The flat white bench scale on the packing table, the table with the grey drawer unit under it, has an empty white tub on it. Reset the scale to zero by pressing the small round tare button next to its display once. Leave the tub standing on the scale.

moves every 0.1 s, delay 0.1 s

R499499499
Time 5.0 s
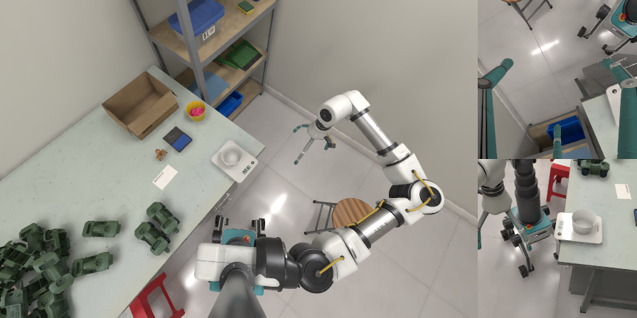C569 R579706347500600500400500508175t500404700i583548700m417548700e632644277

Rt500512505i495498503m505497503
Rt500556515i474488510m524486510
Rt500601509i444473514m554468514
Rt500628484i433468511m563462511
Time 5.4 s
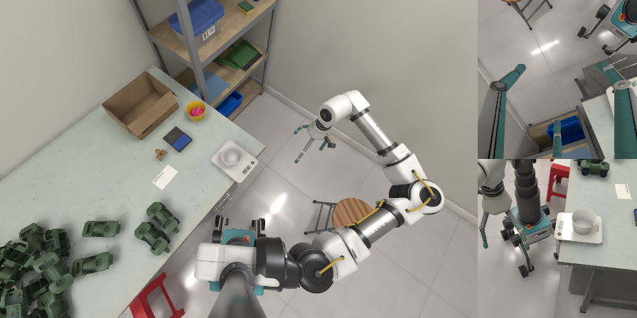C569 R579706347500600500400500508130t500443712i567541707m432539707e632644276

Rt500610462i442471502m556467503
Rt500562468i467483498m532481498
Rt500522485i489494499m511493498
Ri499499499m502499499
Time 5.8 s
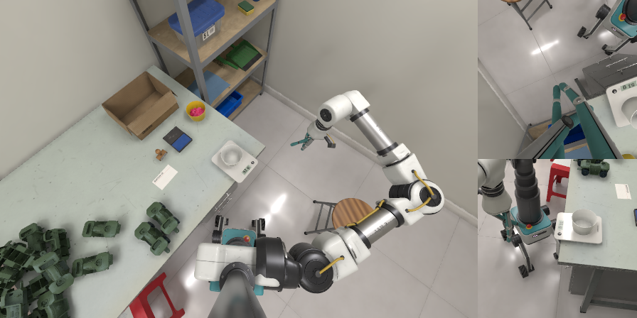C569 R579706347500600500400500508044t500572679i502509713m495500713e632644276

Rt500487508i500497489m500502489
Rt500456520i503496466m500503466
Rt500437520i509499442m493507443
Rt500448511i511500450m487511448
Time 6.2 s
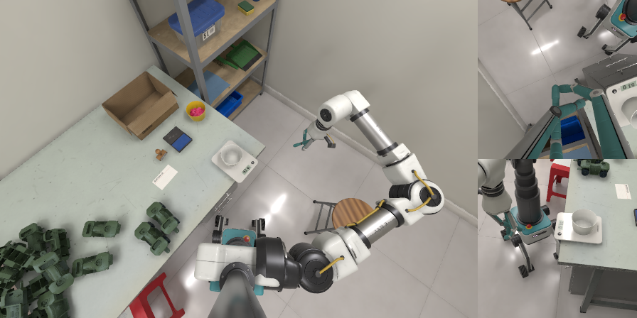C569 R579706347500600500400500508022t500542694i501506690m500497687e632644276

Ri509502471
Rt500485503i504504491m499505488
Rt500495500i503502494m498502498
hold
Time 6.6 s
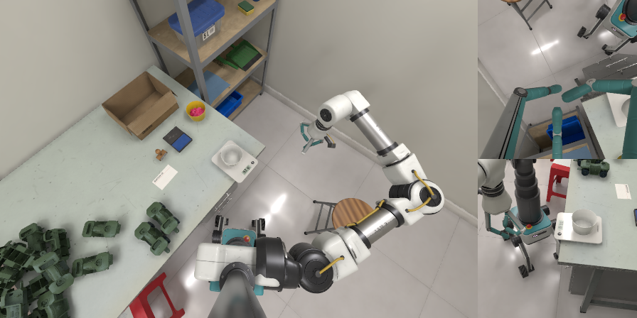C569 R579706347500600500400500508009t500503700i513508650m487507647e632644276

R493499499i500500497
R485500498
R472503498
R460506497
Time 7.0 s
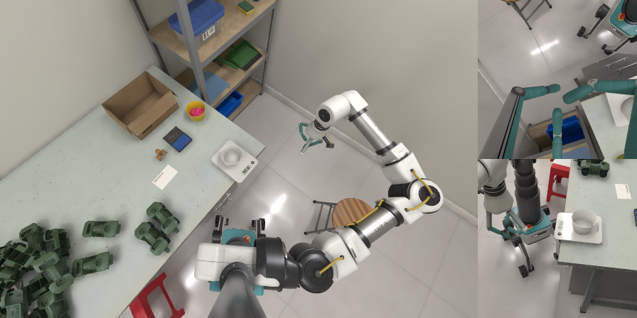C569 R577706347500600500400500508009t500500699i514508646m486508646e632644277

R448509497
R439511497
R434513497
R432516496e470502537
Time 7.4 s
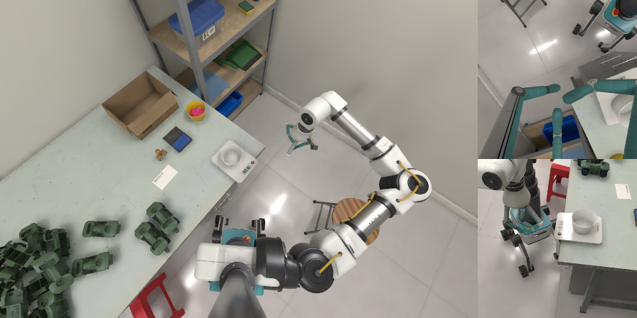C569 R561709347500600500400500508009t500500699i514508646m486508646e627644285

R433519496
R433522496
R435526496
R438531496
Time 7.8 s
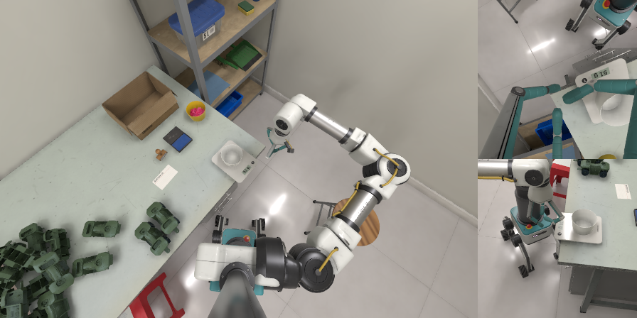C569 R540715346500600500400500508009t500500699i514508646m486508646e617645297

R445535496
R454537497
R466537497
R478534498
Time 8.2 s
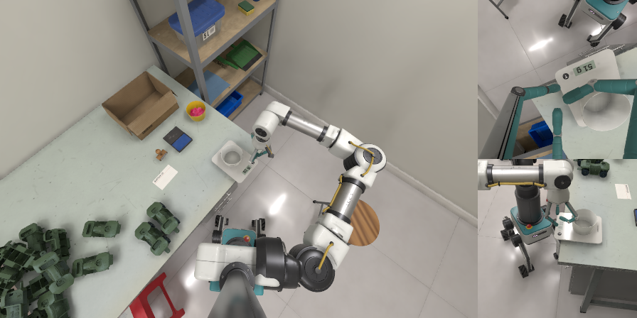C569 R524727345500600500400500508009t500500699i514508646m486508646e605650308

R487528498
R494521499
R497513499
hold
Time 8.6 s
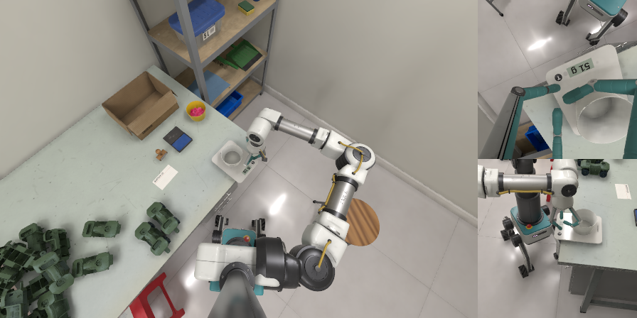C569 R520736345500600500400500508009t500500699i514508646m486508646e601655310

R499502499
hold
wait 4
R498498498
hold
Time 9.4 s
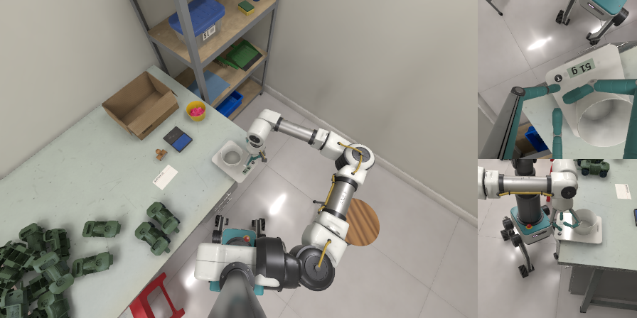C569 R520737345500600500400500508009t500500699i514508646m486508646e601656310

hold
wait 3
R499501498
R500503497
R500505496
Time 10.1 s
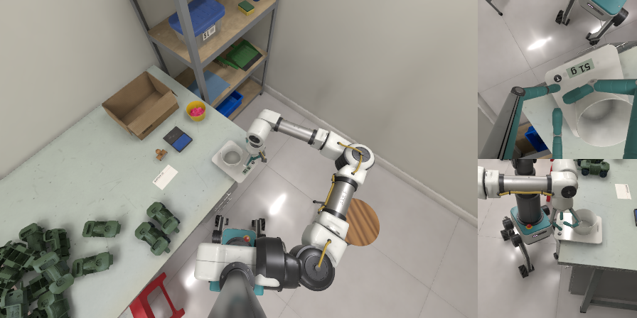C569 R519737344500600500400500508009t500500699i514508646m486508646e601656310

R501506496
R500506496e503500498
R500506497
R500506497
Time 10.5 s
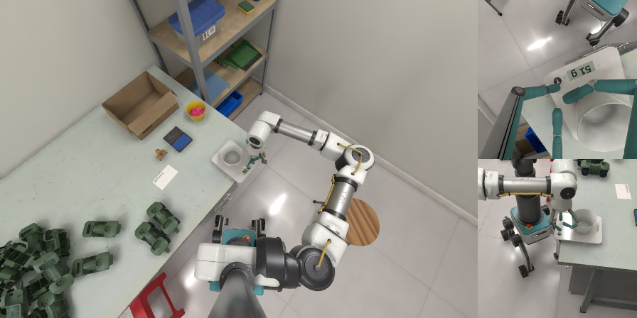C569 R520739343500600500400500508009t500500699i514508646m486508646e602657310

R500506497
R500507498
R500507498
R499507499
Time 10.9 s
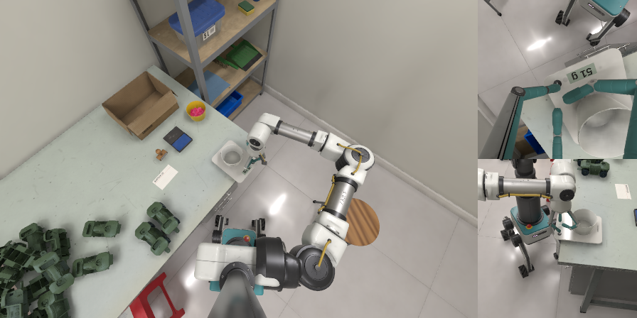C569 R520742343500600500400500508009t500500699i514508646m486508646e602658310

R499507499
R499507499
R499507499
R499507499
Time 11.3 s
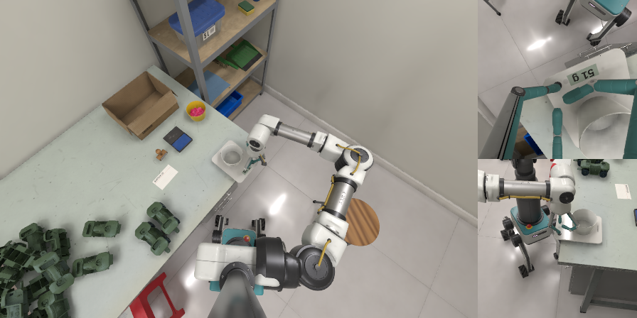C569 R520744343500600500400500508009t500500699i514508646m486508646e602659310

R499507499
R499507499
R499499499
Rt500499501
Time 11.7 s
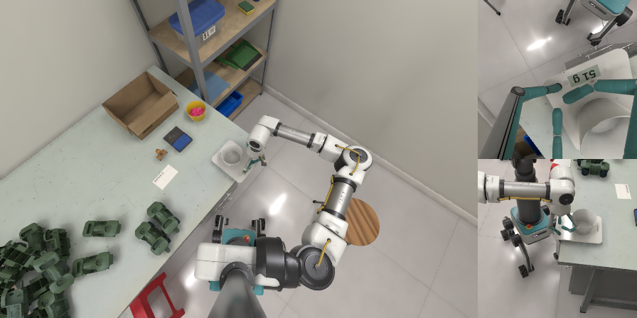C569 R520746343500600500400500508009t500501699i514508646m486508646e601660310

Rt500499502
hold
Rt500499501
hold
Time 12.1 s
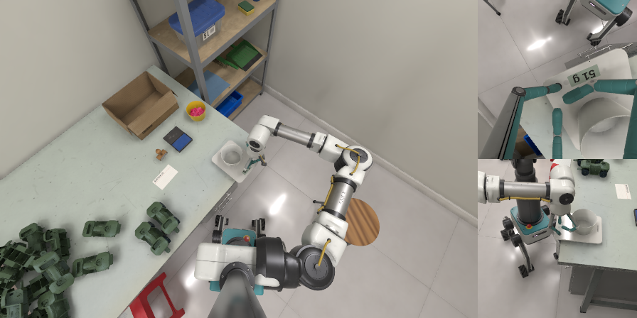C569 R520745343500600500400500508009t500501700i514508646m486508646e601660310

R499497499
R500487499
R501474499t500498500
R505458498t500499500
R509447497
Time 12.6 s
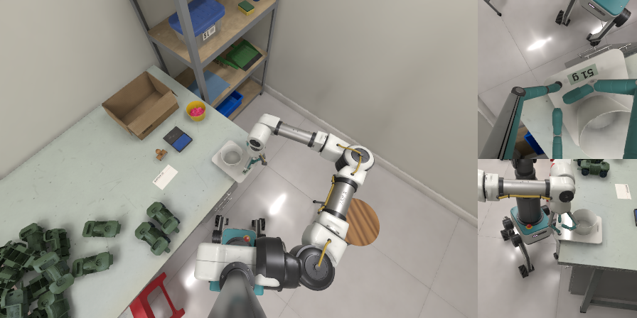C569 R520741343500600500400500508009t500499700i514508646m486508646e602658310

R516441496t500501500
R523444495
R528451494
R529461493
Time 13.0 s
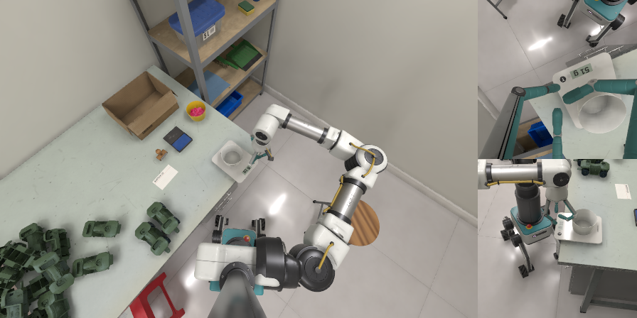C569 R526723342500600500400500508009t500500700i514508646m486508646e607651307

R525472494
R519482495
R511489497
hold
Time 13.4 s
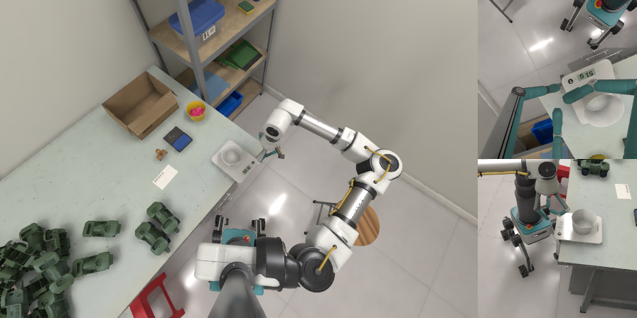C569 R534715340500600500400500508009t500500700i514508646m486508646e613646301

hold
R499499499
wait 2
Rt500492502i503501508m498501508
Rt500466507i517510533m483510533
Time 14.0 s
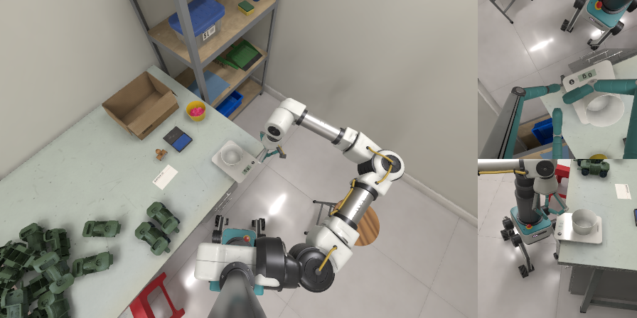C569 R535714340500600500400500508009t500500700i514508646m486508647e614646301

Rt500433506i544525550m456525550
Rt500427498i560535539m440535539
Rt500443492i542524518m459524518
Ri524514502m477514502
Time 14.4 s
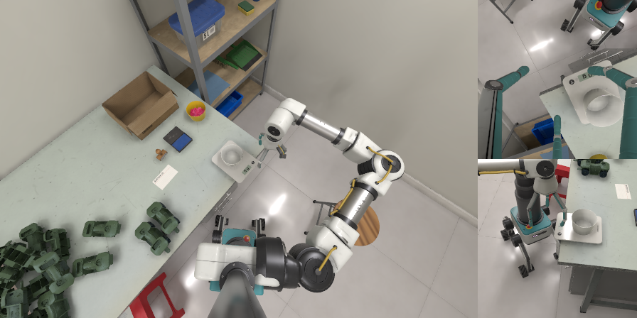C569 R535714340500600500400500508147t500422704i570540699m430541700e614646301

hold
hold
hold
hold
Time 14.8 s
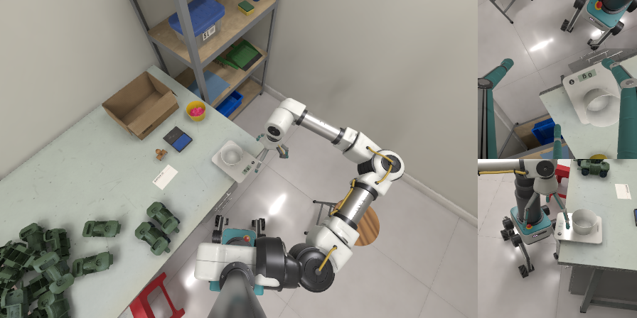C569 R535714340500600500400500508175t500404700i584548700m417549700e614646301

hold
hold
hold
hold
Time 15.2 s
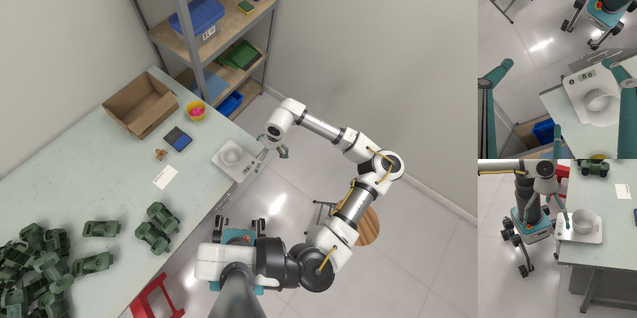C569 R535714340500600500400500508175t500404700i584548700m417549700e614646301

hold
hold
hold
hold
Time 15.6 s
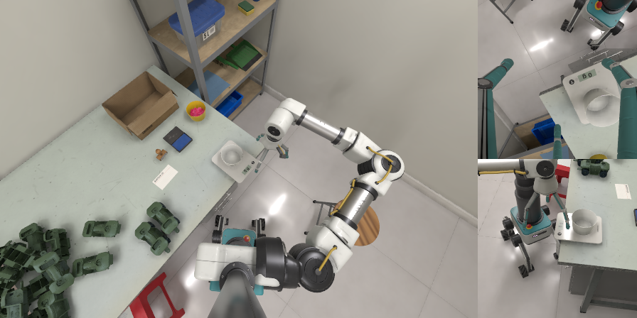C569 R535714340500600500400500508175t500404700i584548700m417549700e614646301

done
